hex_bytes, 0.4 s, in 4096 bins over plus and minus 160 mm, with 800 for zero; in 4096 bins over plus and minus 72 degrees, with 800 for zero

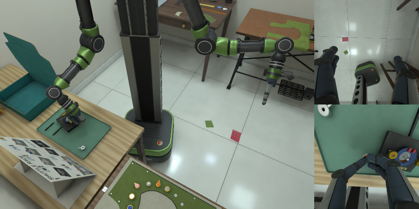R -488 950 694, 1 100 0, -93 1 36, 2, tips 0 -10 145, 12 9 147, -12 9 146. L 549 756 716, 14 99 -9, -56 0 -83, 126, tips 0 75 145, 12 -74 147, -12 -74 147. Base. Camera 1022, -2 76 65, 100 3 0

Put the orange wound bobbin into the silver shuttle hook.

811BC07798017F8AE4FFF800800800800800800800800800800800800800800800000800800800800800800800800800800800800
